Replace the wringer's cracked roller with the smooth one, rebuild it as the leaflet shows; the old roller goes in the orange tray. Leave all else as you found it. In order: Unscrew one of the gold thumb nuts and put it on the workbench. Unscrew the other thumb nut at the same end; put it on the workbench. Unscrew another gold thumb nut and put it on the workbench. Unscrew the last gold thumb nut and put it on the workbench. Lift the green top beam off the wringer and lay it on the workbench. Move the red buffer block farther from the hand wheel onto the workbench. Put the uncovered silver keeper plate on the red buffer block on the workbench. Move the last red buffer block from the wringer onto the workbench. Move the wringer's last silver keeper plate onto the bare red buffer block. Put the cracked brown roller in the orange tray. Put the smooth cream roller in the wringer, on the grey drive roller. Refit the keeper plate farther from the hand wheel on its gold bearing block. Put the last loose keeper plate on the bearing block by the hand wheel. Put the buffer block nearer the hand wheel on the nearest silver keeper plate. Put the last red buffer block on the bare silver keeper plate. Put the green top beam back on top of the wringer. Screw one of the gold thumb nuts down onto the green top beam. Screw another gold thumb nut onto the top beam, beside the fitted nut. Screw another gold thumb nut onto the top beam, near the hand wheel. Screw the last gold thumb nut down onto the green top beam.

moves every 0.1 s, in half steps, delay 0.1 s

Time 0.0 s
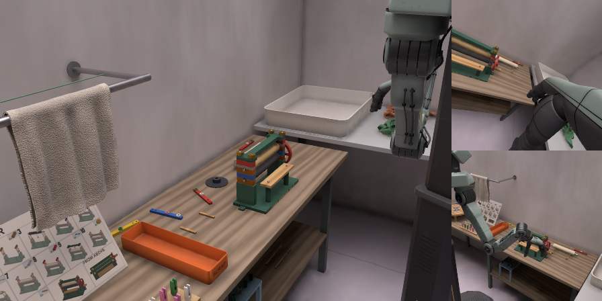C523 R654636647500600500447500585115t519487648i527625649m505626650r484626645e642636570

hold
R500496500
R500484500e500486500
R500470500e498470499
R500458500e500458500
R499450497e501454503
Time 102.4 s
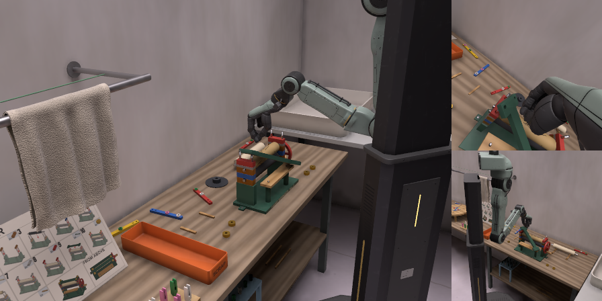C523 R527651628501600503418499557000t519562640i529566648m508567647r487552568e625624577

R496502501t499477507e497510503
Ri501503501e494518504
Rt500498500e492524506
R501496498i500499500e490526505
Rt500500501e487530506
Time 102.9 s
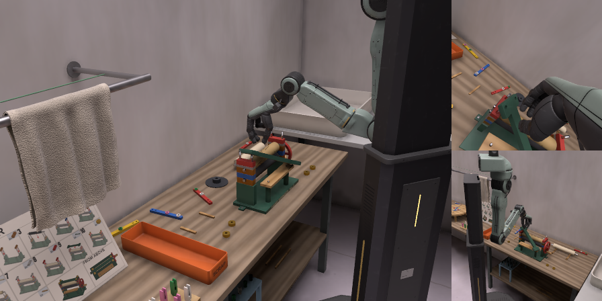C523 R526652628501600504418499557016t519538648i532574651m508573650r487548579e624627578

R498498499e485536507
Rt501501501i499499499m501499500e482540511
Re477542511
Re475542512
Re475542512
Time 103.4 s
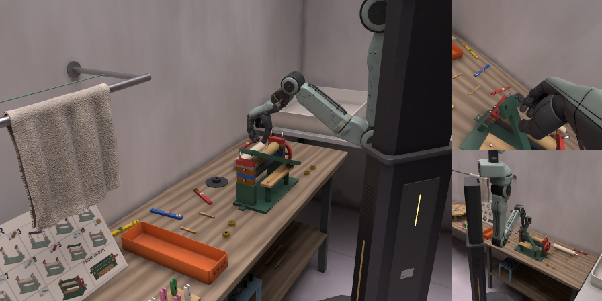C523 R526651628501600504418498557014t519539649i531573650m508573650r487548579e619639581

Re475542512
Re472540514
Re471540515
Re469540515
R500500500e469540517
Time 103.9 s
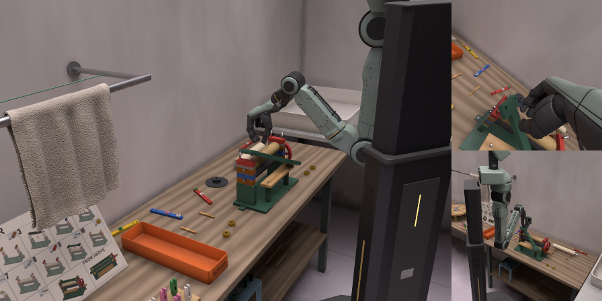C523 R526651628501600504418498557014t519539649i530573650m509573650r487548579e611650584

Re467538516
Re469534517
Re472528514
R500502500e479522512
Re485516507
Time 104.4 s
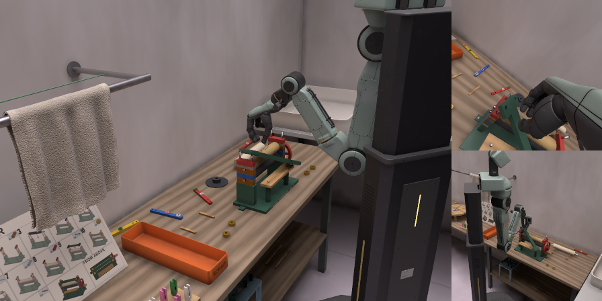C523 R526651628501600504418498557014t519539649i530573650m509573650r487548579e604659588

hold
Re492506504
hold
hold
hold
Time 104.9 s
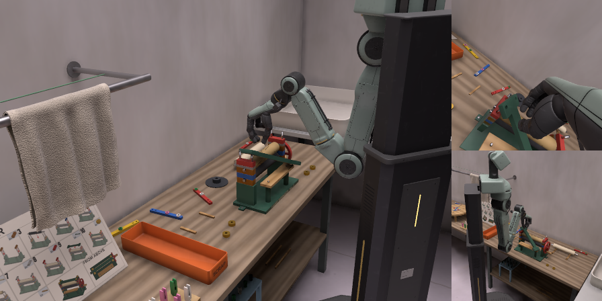C523 R526652628501600504418499557014t519539649i530573650m509573650r487548579e602661589

hold
R526510522497504503500t500498500i500502500m500503500
R553520544494506506500t500494500i500506500m500506500
R561524549489510509500t500491500i500509500m500509500
R558524546487512513500t500490500i500510500m500510500
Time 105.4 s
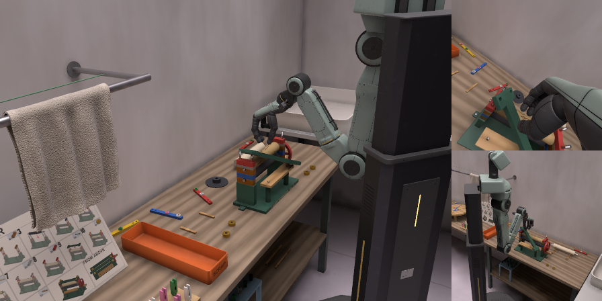C523 R534655635497600498420499561026t519534649i530578650m509579650r487548579e610661586

R555526544487514513500t500492500i500508500m500508500
R551530543485516514500
R549534542481518517500
R544538537479520518500
R538540530479522518500
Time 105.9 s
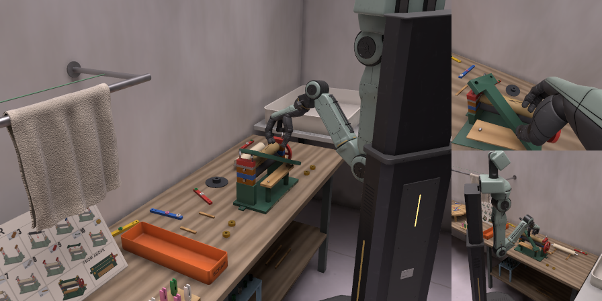C523 R547663646480596483431499572041t519526649i530586650m509587650r487548579e617661578

R523544519479522518500
R510546508480520516500
R504530501488512511500
hold
hold
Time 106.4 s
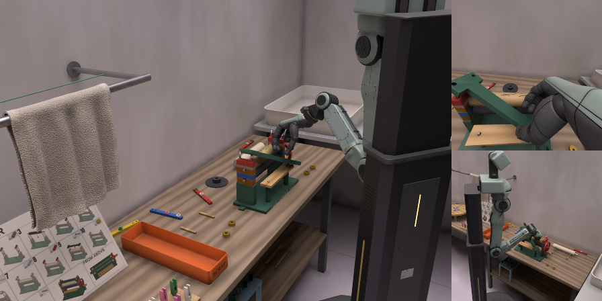C523 R550672648466590473442502581041t519526649i530586650m509587650r487548579e619661570

hold
R494512498
R489522494503500499500
R488526492
R490524492
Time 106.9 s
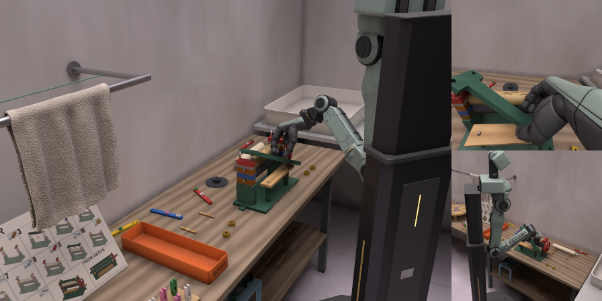C523 R549675647466590474442502581041t519526649i530586650m509587650r487548579e620660569

R492522493
R494520494
R495514496m500502500
R494510500m500503500
Rm500505501
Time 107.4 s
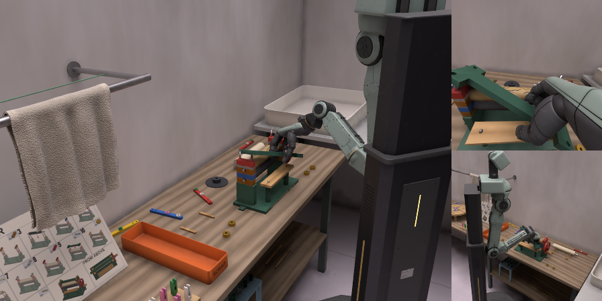C523 R547679646466591475442501582039t519526649i530586650m508582649r487548579e622660566

R496504501498500499500
Rm500507501
Rm500508501
Rt500503500i500499500m500502501
Rt500506500i500495500m501497501
Rt500509500i500492500m501493501
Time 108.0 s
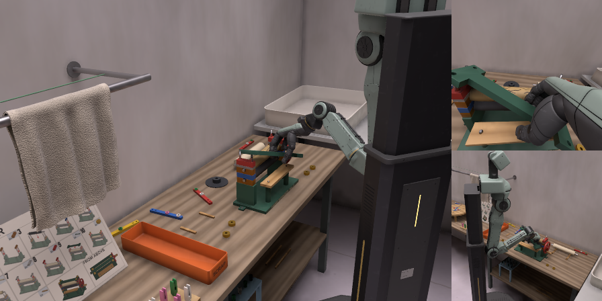C523 R547679645465591475443500582039t519526649i530586650m508583649r487548579e623660565

Rt500510500i500490500
Rt500505500i500495500m500495500
Rt500504500i500495500m500496500
Rt501506498i500497499m499497499
Rt502521493i499490497m499490496r500500499
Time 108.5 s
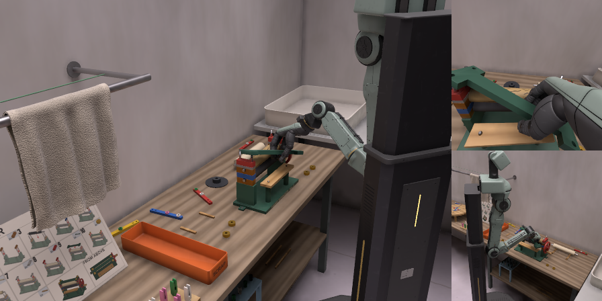C523 R547679646466591475442501582019t519537649i531576650m509575650r487548578e622660566

Rt504532487i498484494m499485493r500500497
R502510494i498485495r500500497
R503498499t502523490r500500497
R501490503t501518493m500498500r500501497
R501486503t501514495i498489496m500499500r500501497
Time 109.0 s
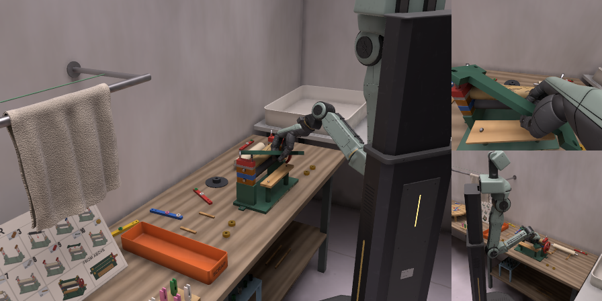C523 R547680645467591475442502581000t521550645i531572649m508563645r486549574e623660566

R502484501t500509497i498491497m500501500r500501497
R500484500t500504499i499494498m500503501r500501497
R500488500t500499501i500496499m500504502r500501497
R500494500t500497501i500497499r500501497
Rt500498501m500504502
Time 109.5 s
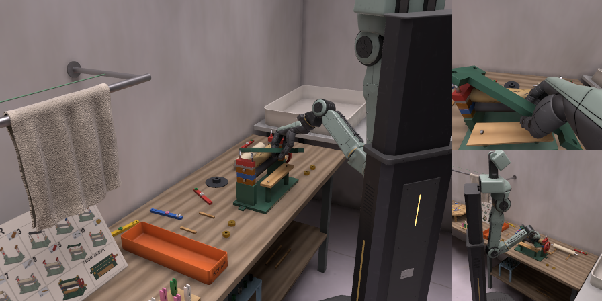C523 R547677645467591474442502582004t520547646i530573649m508567647r486551570e622660567

R502494501t501498501i500498500
Rt501500500r500499501
R500496500t501502499
Rt501502500i499497499m500501500
R500494500t501503500i499497499m500500499r500500501
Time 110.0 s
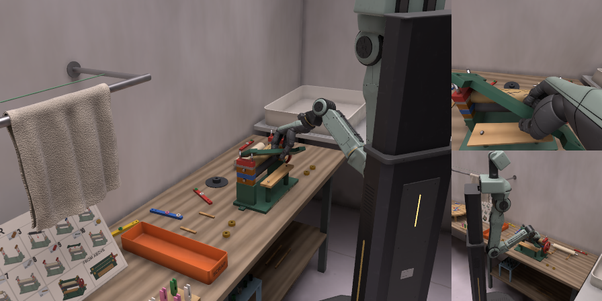C523 R547677645466590474442502582013t519541648i531575650m508571649r486551569e622660567

R502488501t502506499i499495499m500498499
R504484501t502508498m500497499r500500499
R504484501i499493498m500496499
R502486501t501505498i500494498m500497499r500501498
R502488501t501503499i500495498m500499500r500501500
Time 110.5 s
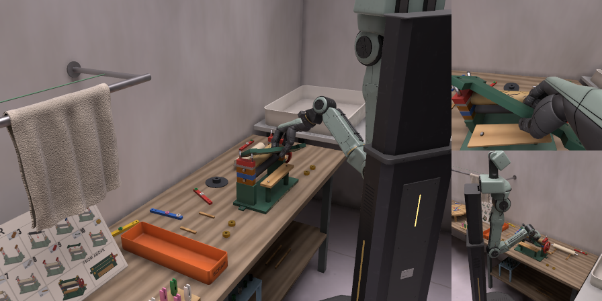C523 R548674646466590474442501582011t520542648i530575650m508570649r486551568e621660568

R502492501t501502500r500500501
Rt501505499i499494498
Rt501508498i499493498m500498499
Rt501507498r500500499
R501500498t500504499i499495499m500499500
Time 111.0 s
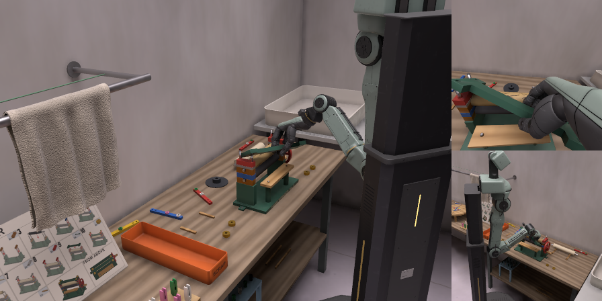C523 R548673646466591474442502582011t520542648i531575650m508570649r486551569e621660568

R497498497501500498500t500501500i500498500m500500501r500501500
R495496496502500494500t500499500i500500499m500501500r500500501
R493494495505498493500t500499500i500500499
R492496493505498491500t501499500i500501500m500501500
R490496492506500489500m500500499
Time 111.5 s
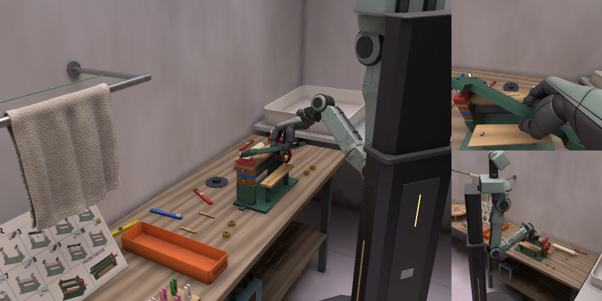C523 R547673645469592476442502581015t519540648i531576650m508572650r486551569e621660569

R488494492506500487500
R488494492506500487500
R489494494506500489500t501503499i500498499
R490494492504500489500t501504499m500497498
R488494492505500487500t502505499i500498499m500496498
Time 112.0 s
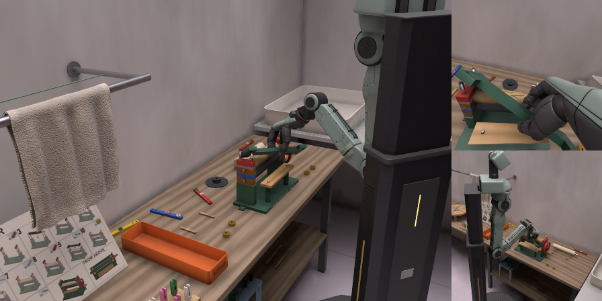C523 R545672644480596481442504582020t519537649i531578650m508574650r486551569e622661573

R488494492506500489500i499497499
R489494494506500489500t502506499
R492496493505500491500m499495499
R492494493505500493500t501506498m499495498
R493494495503498492500
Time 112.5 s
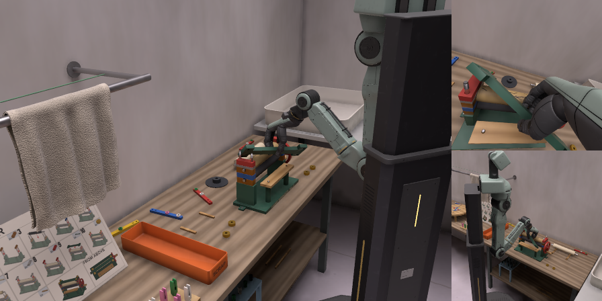C523 R542672642490599487443506582017t521539648i530577650m508573650r486551569e620661577

R494496498t500505499i500497500m500495498
R498498499501500498500
Rt499502499m501498499r500497510
R501496498t500508498i499496499m500496498r500498507
Rt500507498r500500501
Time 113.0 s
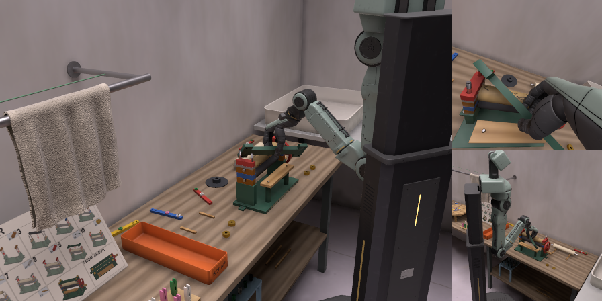C523 R542672641493599488443506582015t521540648i531577650m508573650r486550572e619661578

Rt500504499i500497499m500497499r500500497
Rt499500500i500498499m500498499r500500497
R500496500t499499500i500499499m500499499r500501497
R500494500t500498500
Rt500501500m500498499r500501500
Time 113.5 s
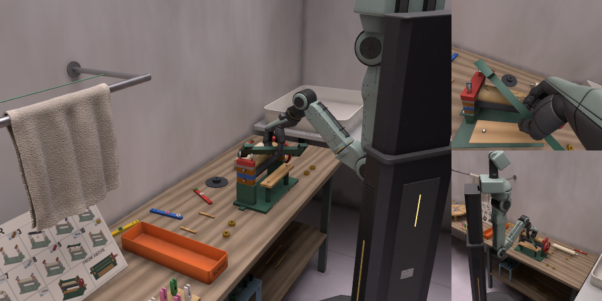C523 R542672641493599488443506582016t520540648i530577650m508573650r486550571e619661578

Rt501506499i500497500m500496499
Rt501512497i499495499m500494498r500500499
Rt501515495i499492498m500492496r500500498
Rt502524490i498486495m499486493
Rt504535483i497478492m498479489
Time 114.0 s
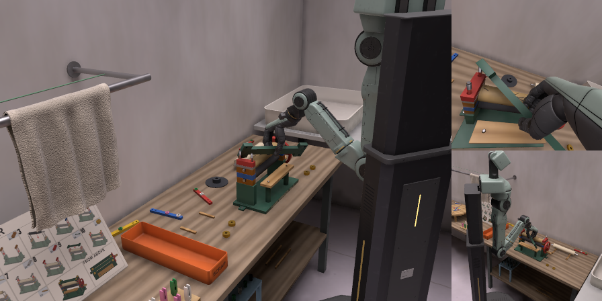C523 R541671641493599488443506582011t521544647i530577650m508572650r486551570e619661578

R502496501t505539478i497475489m498477487r500501499
R502492501t503527484m500488493r500501498
R502488501t502522489i498482493m500492497
R502486501t500516494i497484495m499496500
R503486503t499511497i498489497m499498501r500500499
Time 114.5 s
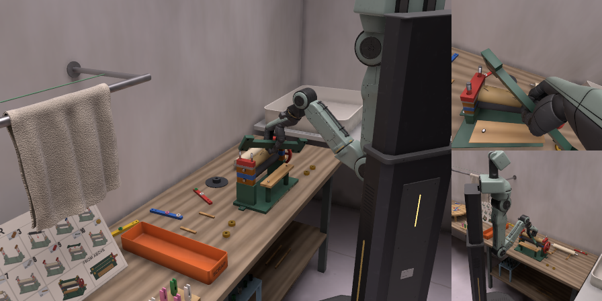C523 R542670641493599487443507582000t523558641i531568647m508558643r486552568e619661579

R503480503t498506499i498491498m500500502r500501498
R504482501t498500501i499493498m500502502
Rt497494502i500495499m500504502
Rt497492503i500497500m501505503
Rt497492503m501506503r500499501
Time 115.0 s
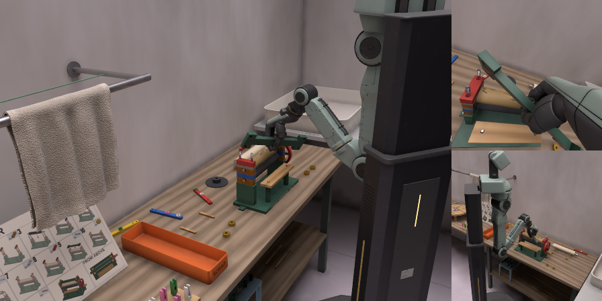C523 R542667642493599488443506582000t522556644i530569649m507559646r486553566e617661580

Rt498496502i500499500r500499502
Ri500501500r500498504
Rt501500500r500498504
R500498500i500501500r500499504
Rt501500500i500501500r500499504
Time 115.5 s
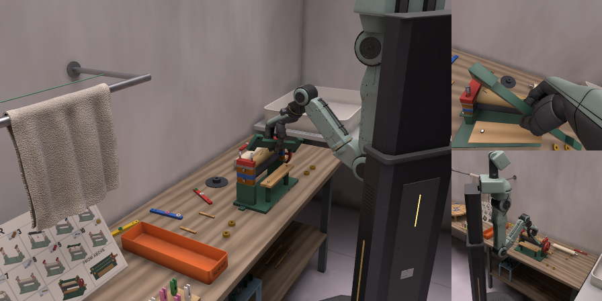C523 R542668642493599488443506582004t519545648i531570650m508568651r486550570e617661580

R500498500
Rr500499503
hold
Rt500501500r500500502
R502486501e497490501
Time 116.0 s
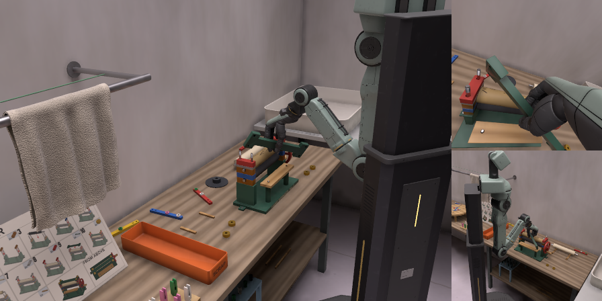C523 R542668642493599487443506582006t520544649i531571650m509568651r486549575e617661580

R502470501r500500501e497474501
R500456500r500500501e497462503
R500448500e494458506
R500446500e494458506
R500450500e496458505
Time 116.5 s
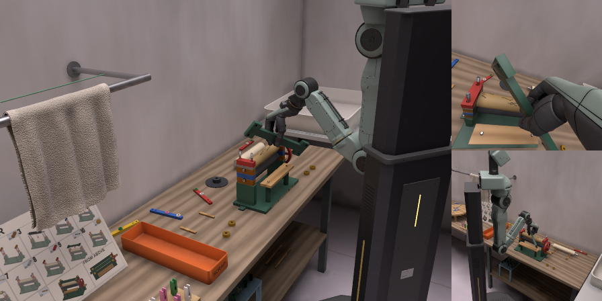C523 R542658642493599488443506582008t520543649i531571650m509569651r486549577e616652581

R501460498e501458498
R503476499r500500501e506464494
R502492501m499497498
Rt499501499
hold
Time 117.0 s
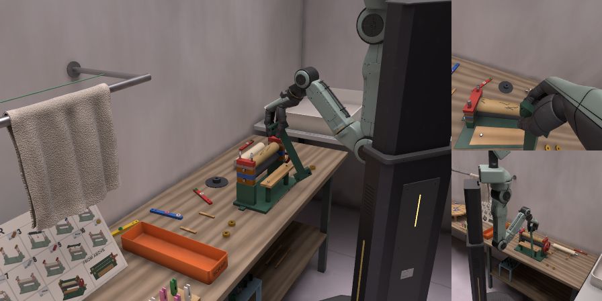C523 R543652642493599487443506582011t521540650i531571650m508569651r486549578e617645580

hold
hold
Ri496513500
hold
Ri498514500
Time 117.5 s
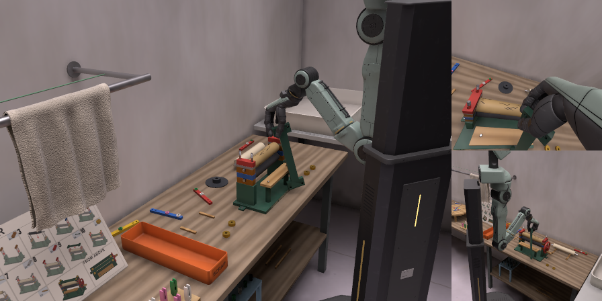C523 R542651642493599488443506582012t520540649i530574650m508569651r486549578e617645580

hold
hold
hold
hold
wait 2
Rt499509499m496496498
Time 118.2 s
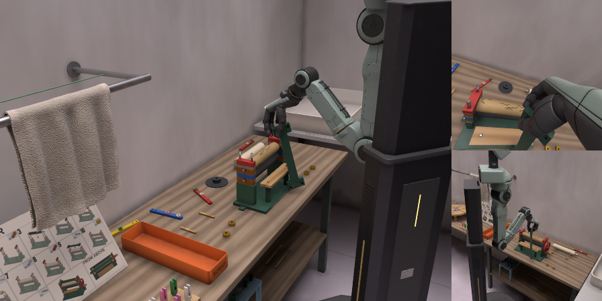C523 R542651642493599488443506582019t520540649i528588650m508569651r486549578e617645580

Rt499513498m497494497
Rt499516497m497492496
Rt500517495m499489495
Rt499517494m502487494
Rt498516493m505485493
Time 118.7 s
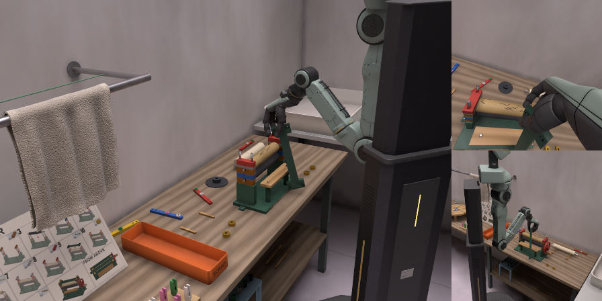C523 R542651642493599488443506582013t521546649i528588650m501570650r486549578e617645580

hold
Rt493499499m503496499
Rt492499499m501494498
Rt491500498m500491497
Rt492504498m500489496
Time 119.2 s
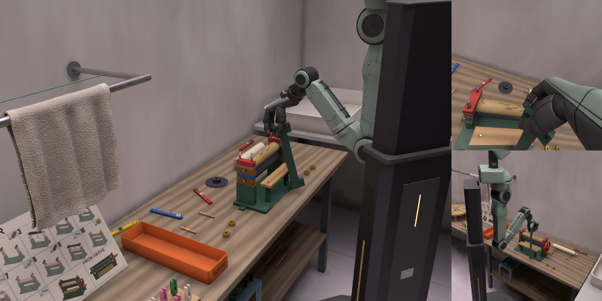C523 R542651642493599488443506582019t518540649i528588650m506569651r486549578e617645580

Rt494510497m500488495
R501500498501498498500t496516496m500488495
R497502490501490496500
R493506483501480496500
R493510478502474494500t501511497m502498497
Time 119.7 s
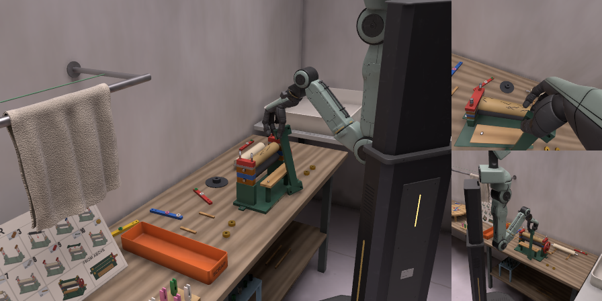C523 R542652641495599488439507579019t513540649i528588650m504568651r486549578e617645580

R493512477503472492500t503516495m504497496
R493514477503472492500t504520494m504495495
R493516477500472494500t503520493m502489495
R494516475498472493500t502518494m500483494
R495518473499472491500m498483495
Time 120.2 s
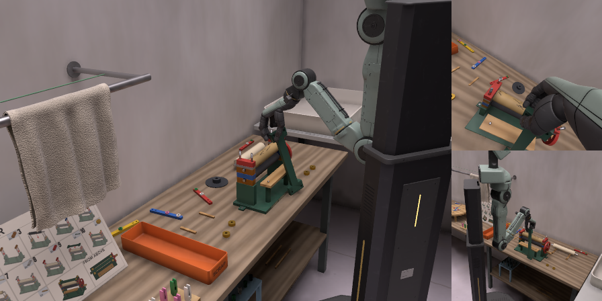C523 R540654634505599491420509559014t520548648i528588650m508575650r486549578e617645581

R495522471501472492500
R494524468498472493500
R495526466498472493500
R495528466498474493500
R495530465499478496500
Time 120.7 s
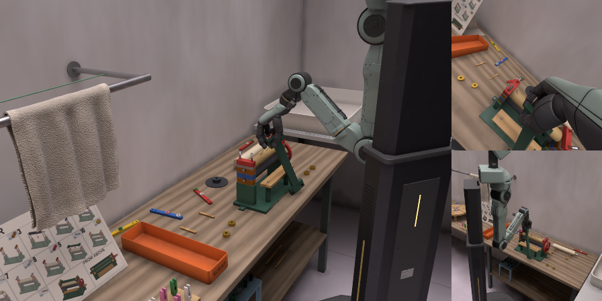C523 R538658625513599494408514536011t525551647i528588650m505573651r486549578e617645580

R496530463499480497500
R498530463499484497500
R493524464500488500500
R493522464502488501500
R493522466502490501500
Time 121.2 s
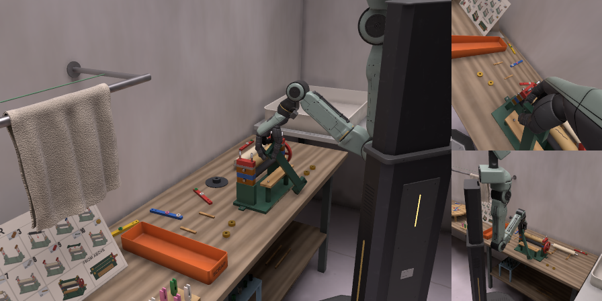C523 R536664617515599498404515523010t526551647i528588650m505572651r486549578e622645578

R495520471499492502500
R497514478499494502500
R498508489t489493501
Rt485488502
R500500500t483485501
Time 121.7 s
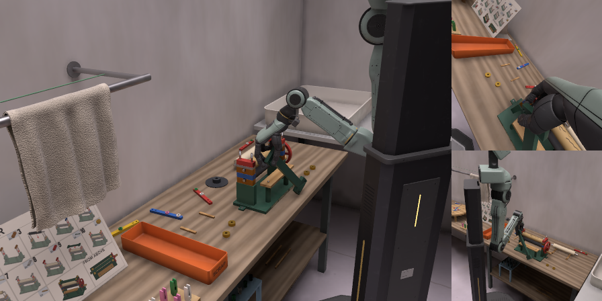C523 R535668611515599499403515518018t520540650i528588650m506567650r486549578e627644577

Rt486494499m501489495
R500500500t491507497
R498506493501498503500t497523494m500494497
R494514485
R489522477501496503500t500519496
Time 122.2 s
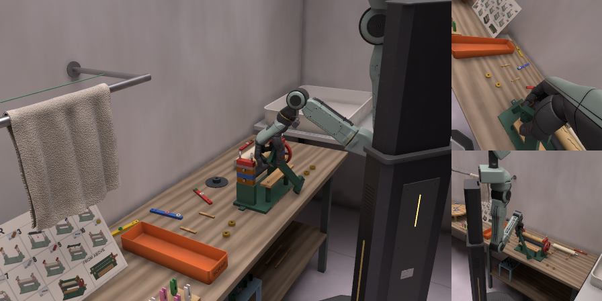C523 R535670609514599500402514517023t513534650i528588650m506565649r486549578e628644576

R486528474501494504500t502528493
R485534469502494505500t504536489
R485534465502494505500t505541485m501489494
R483536462502494505500t504541483m501485493
R481534462502494507500t501537483i499499500m501482492
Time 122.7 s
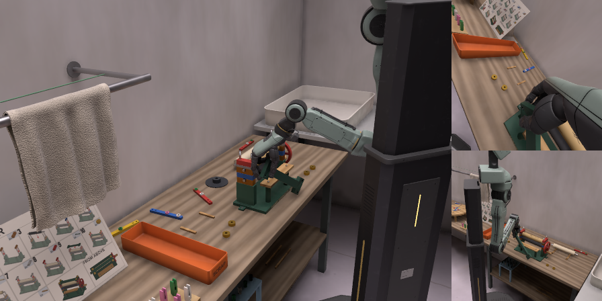C523 R530679601511599503401510512015t521548649i528591650m506573652r486549578e634643577

R481532462503494510500
R481530462503494510500
R480528459503496510500
R480528459503496510500
R480528461502496511500
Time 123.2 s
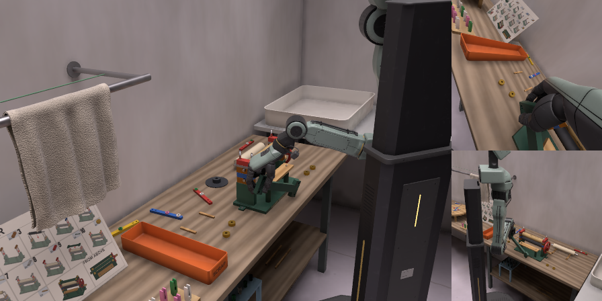C523 R525687591504600507400504508013t524551648i526593650m505574652r486549578e637643580

R478526461502496511500
R476524458502498511500
R476522458502498511500
R476520458502498511500
R476520458502498511500
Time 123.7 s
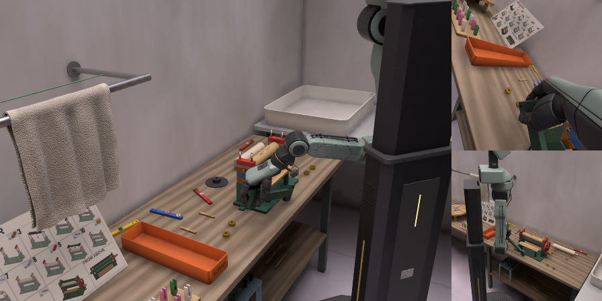C523 R519695580495599510400494505011t525553647i526592650m505575653r486549578e638642584

R476518458502498511500
R475518457501498509500t487488501i501494499
R475516457501498509500t483478502i502490499
R475516457501498509500t480472501i502488499
R475516457501500509500t483485498i501497500m501489495
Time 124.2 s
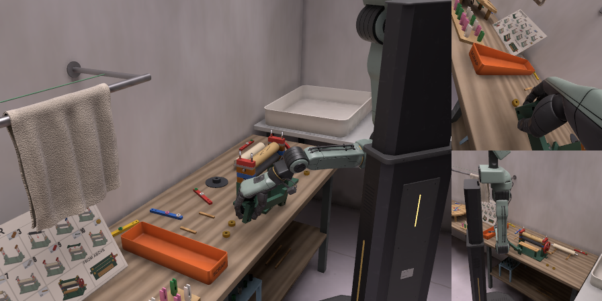C523 R511700568486598513401485504021t517534650i528585649m506563648r486549578e633643587

R472514459501500509500t490506496i499504500m500493496
R472514459502498507500t501531495i499506501
R470514458502498507500
R468516457502500507500t505523498i500502500m500492495
R468518457502500505500t502513499m501485492
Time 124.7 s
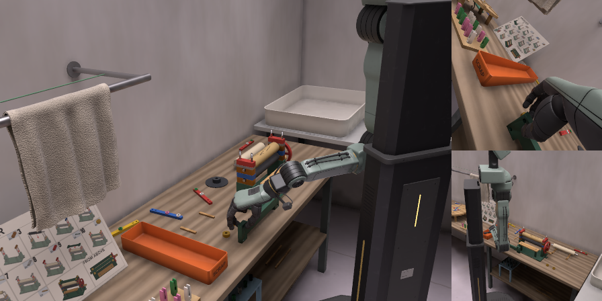C523 R503704557479597514403478503023t508535649i527587650m505567650r486549578e624645587

R468518459502498505500t500509499m501486492
R469522460501498504500t497509498m501487493
R469524460501498504500t495511498m501489495
R468528464503498503500t500519496m502491496
R473530469
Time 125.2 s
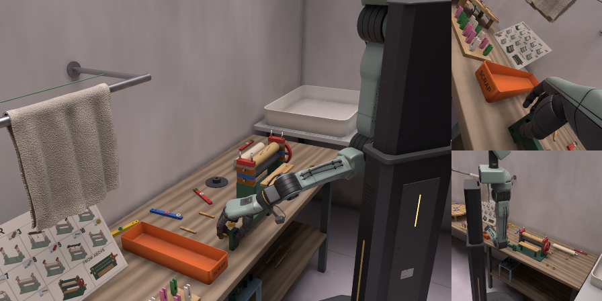C523 R495706546474595517404473503026t511531651i527588650m505564648r486549578e613645582

R477520475501498503500
R487510487t500518496m500488494
Rt499516496
hold
hold
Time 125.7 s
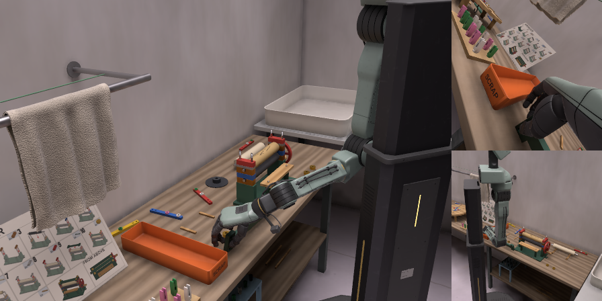C523 R491709542473594518404472502023t512534650i527588650m505566649r486549578e608645579

R504504501t498514497
R506502500501500503500
R509502499502500505500
R511502498504500506500
R513504498504500506500
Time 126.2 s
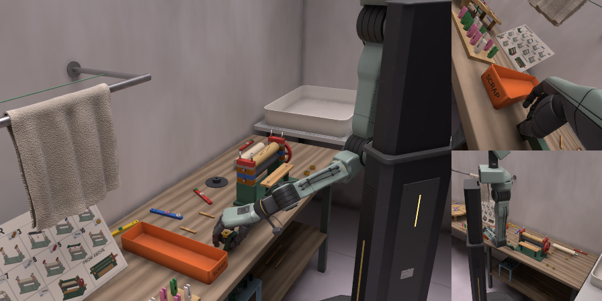C523 R492709541469593520405469502023t513534650i527588650m505565648r486549578e609645579

R511504498504500506500
R510504495
R508504496503500503500
hold
hold
